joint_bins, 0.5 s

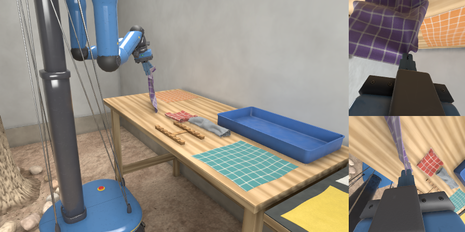R joints -41 -8 125 -10 -104 -17, 358 -24 241, 28 2 -96, 79 -58 21, 2. L joints 9 -10 116 33 -78 136, 478 158 235, 51 -46 -73, 61 79 -8, 3. Torso joints 843. Base. Camera -301 -1316 478, 52 79 -32, 84 -54 1

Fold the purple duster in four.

118 127 123 131 127 140 0 132 121 132 121 124 123 0 128 128 128 128
